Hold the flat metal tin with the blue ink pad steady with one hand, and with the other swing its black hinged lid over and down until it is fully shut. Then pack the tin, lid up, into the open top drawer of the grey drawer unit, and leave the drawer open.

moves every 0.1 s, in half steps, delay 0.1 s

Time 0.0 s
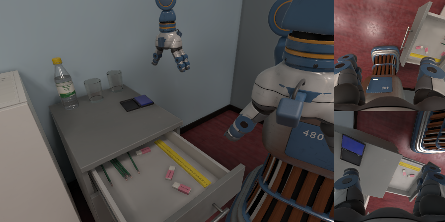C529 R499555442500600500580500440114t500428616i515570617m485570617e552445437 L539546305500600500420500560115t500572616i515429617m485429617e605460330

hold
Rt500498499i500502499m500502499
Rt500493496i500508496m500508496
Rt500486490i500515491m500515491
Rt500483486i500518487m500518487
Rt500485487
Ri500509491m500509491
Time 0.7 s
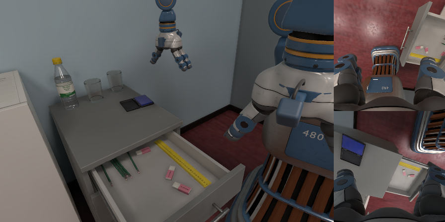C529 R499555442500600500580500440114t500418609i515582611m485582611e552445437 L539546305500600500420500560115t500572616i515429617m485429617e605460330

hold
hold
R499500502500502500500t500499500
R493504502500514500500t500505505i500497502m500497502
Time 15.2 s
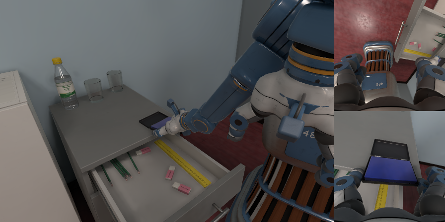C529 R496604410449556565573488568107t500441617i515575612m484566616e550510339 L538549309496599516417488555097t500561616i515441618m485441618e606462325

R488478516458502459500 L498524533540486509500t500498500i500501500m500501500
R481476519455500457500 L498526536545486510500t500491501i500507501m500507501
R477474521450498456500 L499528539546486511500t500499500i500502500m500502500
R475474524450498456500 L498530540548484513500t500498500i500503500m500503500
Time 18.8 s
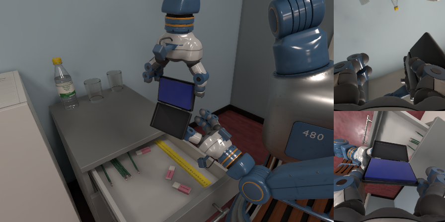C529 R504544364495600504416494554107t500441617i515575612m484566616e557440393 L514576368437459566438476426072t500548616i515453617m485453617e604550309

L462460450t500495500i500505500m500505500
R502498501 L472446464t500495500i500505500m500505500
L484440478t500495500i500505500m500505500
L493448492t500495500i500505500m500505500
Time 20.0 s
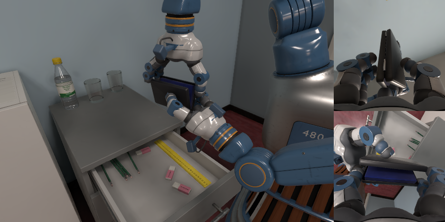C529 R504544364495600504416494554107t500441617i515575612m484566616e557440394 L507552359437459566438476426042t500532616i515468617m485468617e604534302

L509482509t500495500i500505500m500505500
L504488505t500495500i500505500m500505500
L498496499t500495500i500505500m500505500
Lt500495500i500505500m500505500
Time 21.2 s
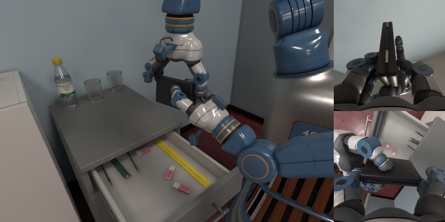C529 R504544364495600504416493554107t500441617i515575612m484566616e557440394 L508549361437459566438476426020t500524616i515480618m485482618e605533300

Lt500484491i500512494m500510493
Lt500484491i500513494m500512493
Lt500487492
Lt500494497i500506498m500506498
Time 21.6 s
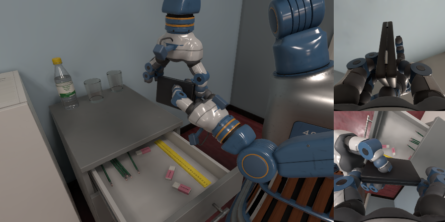C529 R504544364495600504416494554107t500441617i515575612m485566617e557440394 L508549361437459566438476426014t500520615i516483616m485483616e605532300

Lt500501500i500499500m500499500
hold
Lt500502500i500498500m500498500
Lt500502500i500498500m500498500
Lt500503500i500497500m500497500
Lt500509500i500490500m500489500
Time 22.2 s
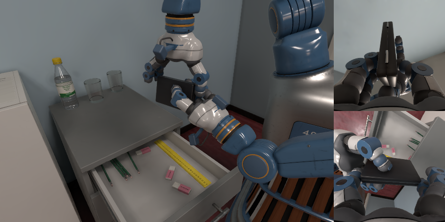C529 R504544364495600504416493554107t500441617i515575612m484566616e557440394 L508549361437459566438476426019t500522615i516481617m485481617e605532300

Lt500510501i500487500m500488500
Li500489500
Lt500506500
Lt500503500
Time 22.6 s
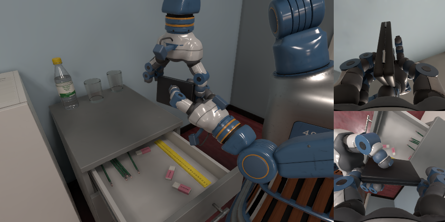C529 R504544364495600504416494554107t500441617i515575612m484566616e557440394 L508549361437459566438476426036t500530616i516471617m485472617e605532300

hold
L506504495
L516510485
L528516471
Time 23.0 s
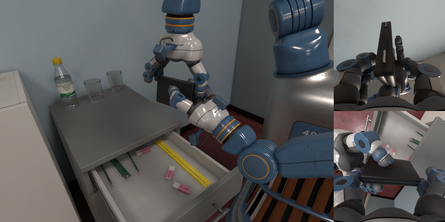C529 R504544364495600504416494554107t500441617i515575612m484566616e557440394 L509549360437459566438476426042t500533616i516468617m485469617e605533300

L539522459
R496508499 L552522449
R486522495499502502500 L562516442
R476542492496506502500 L569504436
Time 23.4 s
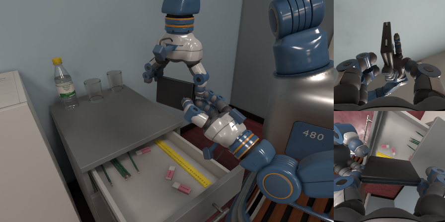C529 R504545364495600504416493554107t500441617i515575612m484566616e556440393 L517554352437459566438476425042t500533616i516468617m485468617e612533294

R465558490495508504500 L573490437
R455574487494510505500 L573484437
R449590485492512507500 L572482439
R442598485492516507500 L566484444
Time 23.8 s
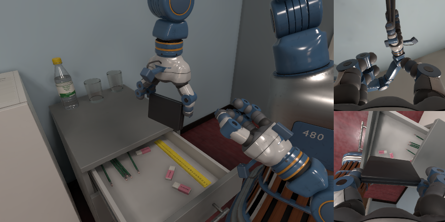C529 R496558362493600501420493559107t500441617i515575612m484566616e549448384 L533553337437459566438476425043t500533616i516468617m485468617e626528284

R433600486495520506500 L557486452
R437602488495518506500 L544488463
R445604490494516508500 L530490472
R464610496492512507500 L519494484
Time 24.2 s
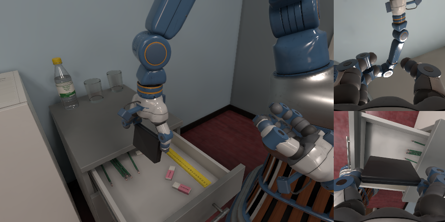C529 R483581359488599499429492570107t500441617i515575612m484566616e534465375 L545550326437459566438476425043t500533616i516468617m485468617e637521279

R487616501491504509500
R502610504493500510500
R505598504494500508500
R505582504495500506500
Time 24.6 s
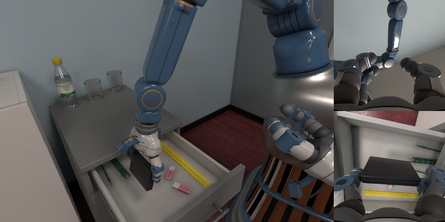C529 R478606358483598495433492574107t500441617i515575612m484566617e523484373 L548549324437459566438476426043t500533616i516468617m485468617e639520279

R503562502495500506500
R503544502495500506500
R505532504493500510500
R506522505491500513500
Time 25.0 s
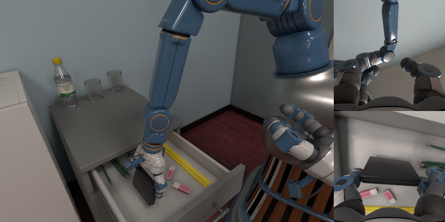C529 R479621359478597492433491574107t500441617i515575612m484566617e518496374 L548549324437459566438476426043t500533616i516468617m485468617e639520279

R510510507489500515500
R510504507487500515500
R508506506487500515500
R507504508488500516500
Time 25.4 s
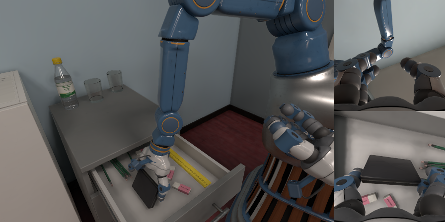C529 R481624360468593484434490575107t500441617i515575612m484566616e514499382 L548549324437459566438476426043t500533616i516468617m485468617e639520279

R508504506488500516500
R508506506487500515500
R510506507487500515500
R508506506488500516500
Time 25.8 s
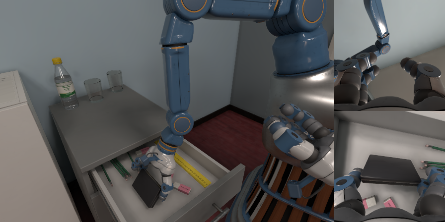C529 R483625361457587476436489576107t500441617i515575612m484566616e511502390 L548549324437459566438476426043t500533616i516468617m485468617e639520279

R508506506488498516500
R507506508487500515500
R508508506487500515500e495534514
R506508505488500516500e497532508
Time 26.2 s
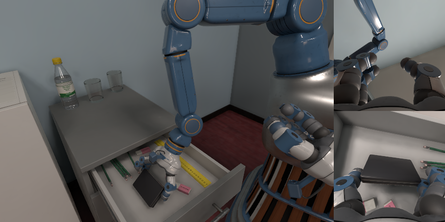C529 R484627363447578468437488577107t500441617i515575612m484566616e509509396 L548549324437459566438476426043t500533616i516468617m485468617e639520279

R506508505489500515500e495534514
R506510505487500515500
R507514508487500515500
R510518507489500515500
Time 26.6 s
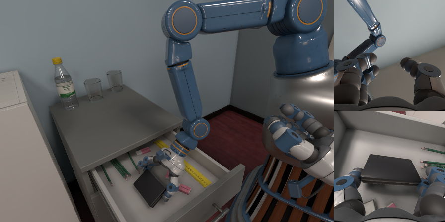C529 R486629364438568461438488578107t500441617i515575612m484566616e508517399 L548549324437459566438476426043t500533616i516468617m485468617e639520279

R508520506491500513500
R505516506494500508500
R502506504498500503500
R502504501i500504498
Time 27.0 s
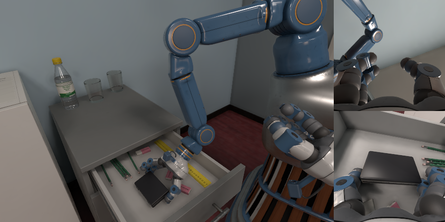C529 R487633365432559457439488579107t500441617i515575612m484566616e509526401 L548549324437459566438476426043t500533616i516468617m485468617e639520279

hold
Ri500504498
Rt500504501i500501500m500493502
R502502501t500499500i500497501m500499500
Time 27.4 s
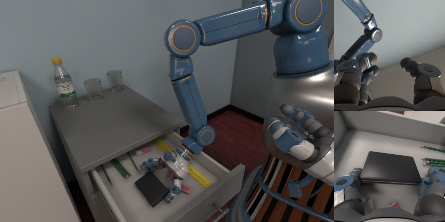C529 R487633365432558456440488579109t500441617i515579610m484567616e509526401 L548549324437459566438476426043t500533616i516468617m485468617e639520279

R502500501i500498501m500501500
R500496500t500498500i500500501m500501500
R502488501t500498500i500502500m500502501
R505474504t500497501i500503500m500502501
R506458505t500490499i500503500m500504500
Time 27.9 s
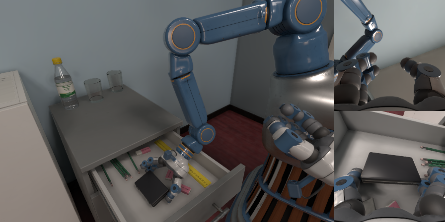C529 R488631365432559457440488579113t500438617i515579611m484570616e509525401 L548549324437459566438476426043t500533616i516468617m485468617e639520279

R505442504t500488498i500499503m501505499
R505424504i500495504m501503499
R506406505i500493505m501501500
R506400505
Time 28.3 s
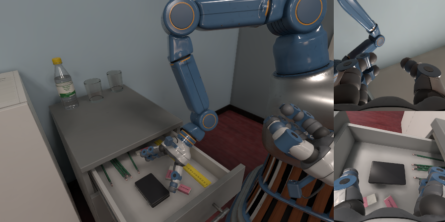C529 R489616366432559457439488579114t500427615i515579613m485574615e508513403 L548549324437459566438476426043t500533616i516468617m485468617e639520279

R506408505i500496502
R505428504m500499500
R503448502e513448502
R502468501e510466497
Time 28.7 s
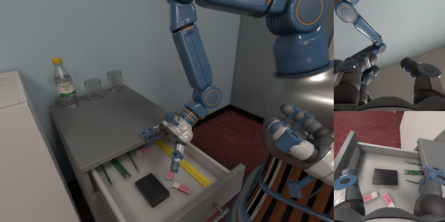C529 R490598367432559457439488579114t500426614i515574615m485573616e510493406 L548549324437459566438476426043t500533616i516468617m485468617e639520279

hold
hold
hold
hold
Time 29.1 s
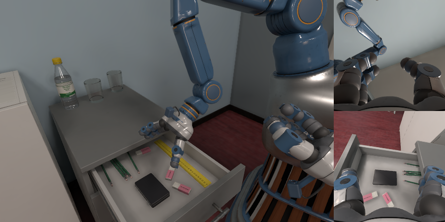C529 R491595367432559457439488579114t500426614i515573615m485573616e512489405 L548549324437459566438476426043t500533616i516468617m485468617e639520279

hold
hold
hold
hold
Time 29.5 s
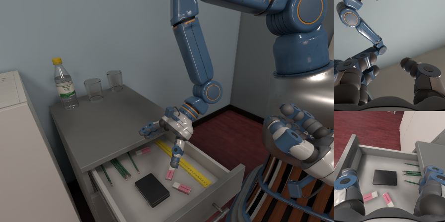C529 R491595367432559457439488579114t500426614i515573615m485573616e512489405 L548549324437459566438476426043t500533616i516468617m485468617e639520279

hold
hold
hold
hold
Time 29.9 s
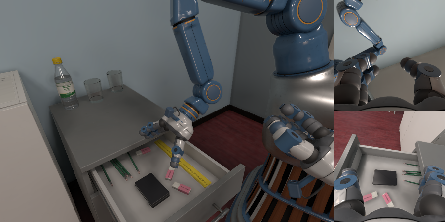C529 R491595367432559457439488579114t500426614i515573615m485573616e512489405 L548549324437459566438476426043t500533616i516468617m485468617e639520279

done
